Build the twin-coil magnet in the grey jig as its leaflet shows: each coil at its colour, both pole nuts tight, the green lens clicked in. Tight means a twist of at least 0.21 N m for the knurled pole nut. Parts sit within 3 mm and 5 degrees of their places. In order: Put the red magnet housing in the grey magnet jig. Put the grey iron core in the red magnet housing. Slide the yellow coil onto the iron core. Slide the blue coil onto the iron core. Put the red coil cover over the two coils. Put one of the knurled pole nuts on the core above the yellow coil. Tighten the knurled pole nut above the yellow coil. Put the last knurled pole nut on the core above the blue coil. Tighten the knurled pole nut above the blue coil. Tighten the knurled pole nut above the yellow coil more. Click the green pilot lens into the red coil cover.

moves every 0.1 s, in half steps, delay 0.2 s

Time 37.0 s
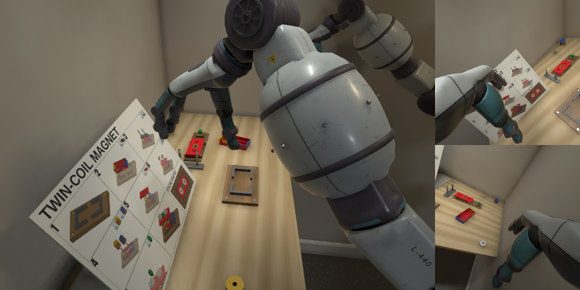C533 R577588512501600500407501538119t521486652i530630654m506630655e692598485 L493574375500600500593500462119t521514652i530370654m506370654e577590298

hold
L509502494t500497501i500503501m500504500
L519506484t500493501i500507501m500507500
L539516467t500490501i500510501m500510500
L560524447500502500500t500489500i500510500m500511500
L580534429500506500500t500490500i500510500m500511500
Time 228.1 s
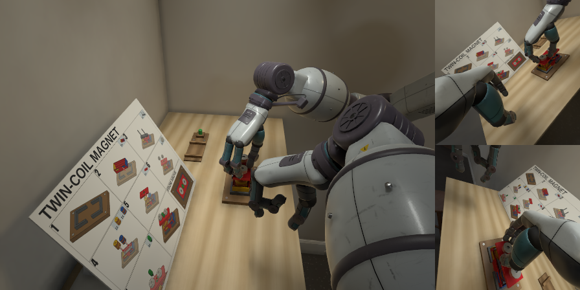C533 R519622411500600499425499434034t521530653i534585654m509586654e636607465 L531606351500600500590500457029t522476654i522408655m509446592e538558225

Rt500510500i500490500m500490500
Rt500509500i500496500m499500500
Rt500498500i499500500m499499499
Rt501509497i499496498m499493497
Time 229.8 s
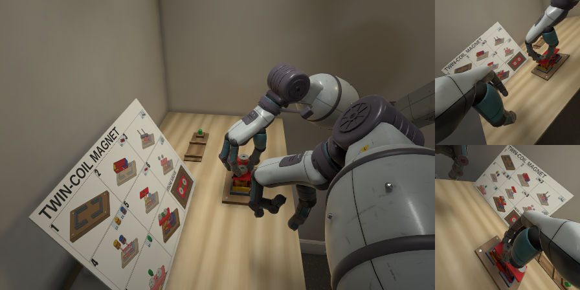C533 R519622411499600500402499478019t521538652i534576654m509579654e640616456 L531606351500600500590500457029t522476654i522408655m509446592e538558225

R501500498503528499500
hold
R502500501502504501500
hold
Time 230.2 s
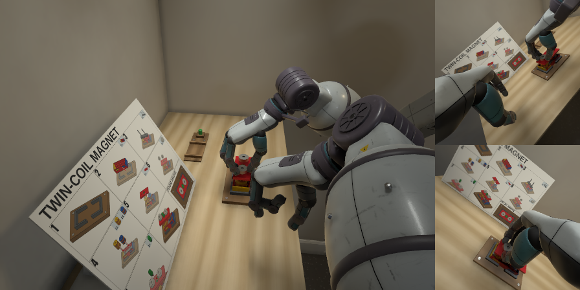C533 R519622411499600500400499505019t520538652i534576654m509579655e639619451 L531606351500600500590500457029t522476654i522408655m509446592e538558225

hold
R501500503501490498500t504522493i498490497m499488495
R501500503501478498500t501508498i499497499m500496498
R501500503498462499500t500499500i500501500m500501500
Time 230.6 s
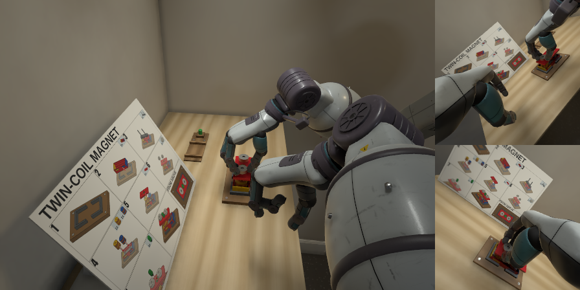C533 R519622411499600501400499504019t520538652i534576654m509579655e640619452 L531606351500600500590500457029t522476654i522408655m509446592e538558225

R501500503498448499500
R501500503498440499500t499499500m500501500
R501500503497440501500t499499500i500500499m500501500
R499498502497452501500t499498500i500501500m500503500
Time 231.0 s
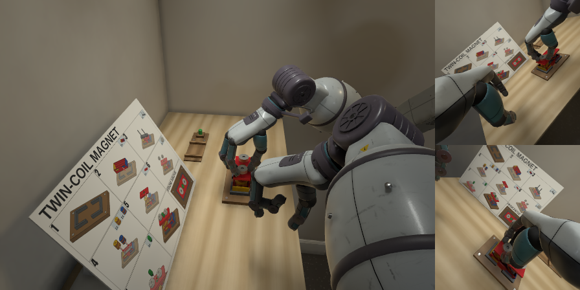C533 R519622411500600501403500474023t521536653i534579654m509580655e640613460 L531606351500600500590500457029t522476654i522408655m509446592e538558225

R499498502497468501500t499497500i500502500m500504500
R499500502498484499500t499497499i500502500m500503500
Rt500499500m500501500
hold
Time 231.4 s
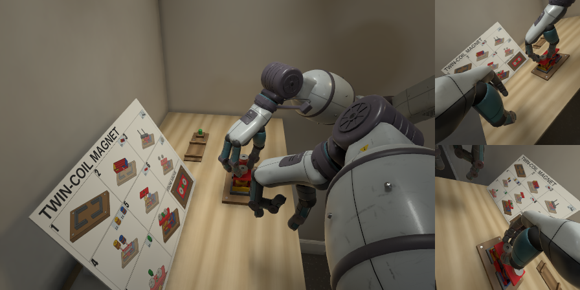C533 R519622412499600500415499447028t520533653i534581654m509584655e638608465 L531606351500600500590500457029t522476654i522408655m509446592e538558225

Rt501500501i500501501
Rt502500501i500500501m500498500
Rt501504501i500496501m500494500
Rt501505500i499494500m500491500
Rt500506500i499493500m500495500
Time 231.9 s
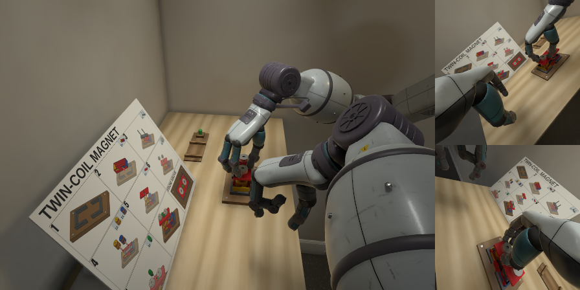C533 R519622412500600500416500446030t521533653i534582655m509583655e638608465 L531606351500600500590500457029t522476654i522408655m509446592e538558225

Rt500503499i500498499m500500499
Rt501513496i499493497m500495497
Rt503525492i498488496m499489495
Rt504533488i497483494m499484493
Ri497483494
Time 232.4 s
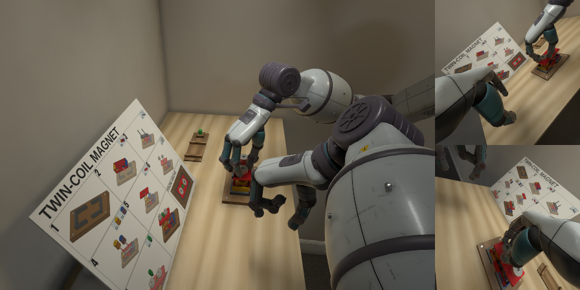C533 R519622412500600500416500446020t521538653i534577655m509578654e638608465 L531606351500600500590500457029t522476654i522408655m509446592e538558225

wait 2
R501500498500510500500
R501500498500522500500
R501500498500538500500
R501500498502554501500e512534465
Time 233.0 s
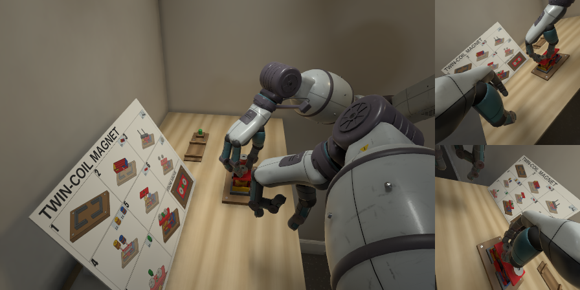C533 R519622411500600500412500452019t519538653i534577654m509578654e639609464 L531606351500600500590500457029t522476654i522408655m509446592e538558225

R502500497502560501500
R501498498502560501500
R500498500502548501500t512530489i497485495m499483493
R500498500502534501500
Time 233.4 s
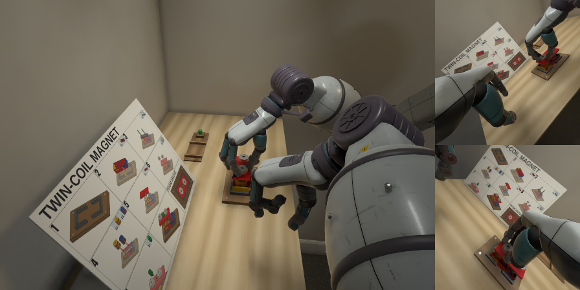C533 R519622411500600500401500490018t515539652i534576654m509579654e640616456 L531606351500600500590500457029t522476654i522408655m509446592e538558225

hold
R502498501500506500500t513530489
hold
hold
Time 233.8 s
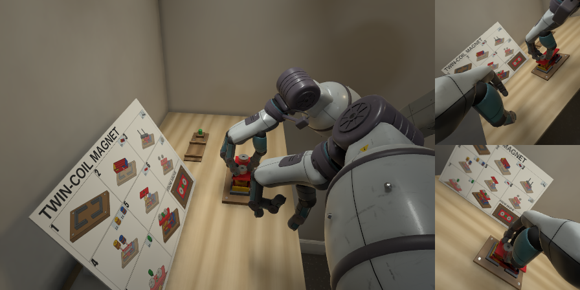C533 R519622411499600500400499504018t516539652i535576654m508579654e640619452 L531606351500600500590500457029t522476654i522408655m509446592e538558225

R500498500501496498500t510523493i497488496m500487495
R500498500500488500500t503508499i499496499m500496499
R500500500500476500500t499500500i500501500m500501500
R502500501500466500500t499500500
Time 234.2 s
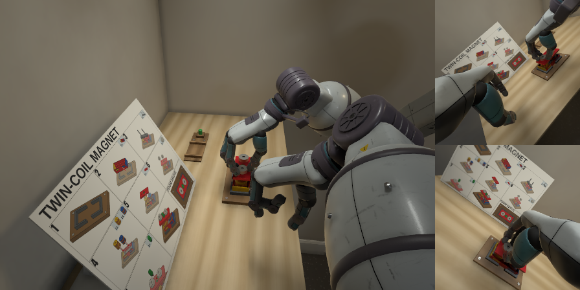C533 R519622411499600500400499500019t517538653i535576655m508579654e640618453 L531606351500600500590500457029t522476654i522408655m509446592e538558225

R501500503500460500500t500500499i500501500m500501500
R501500503500462500500t500499500m500501500
R500500500500470500500t500497500i500502500m500503500
R500500500498480499500t502495500i499506500m500505500
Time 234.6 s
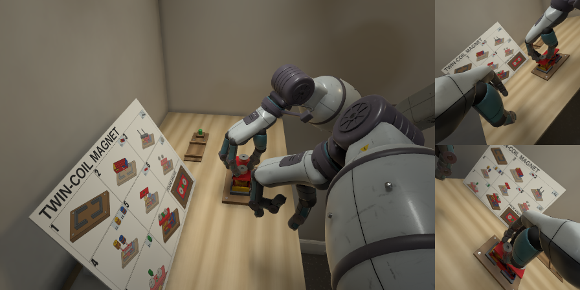C533 R519622411499600501404499474023t516537652i535579655m508581655e640613460 L531606351500600500590500457029t522476654i522408655m509446592e538558225

R500500500498490499500t503496500i499506499m501504500
Rt504498501i499503500m501501500
R500500500i499500500m501499500
Rt502500500
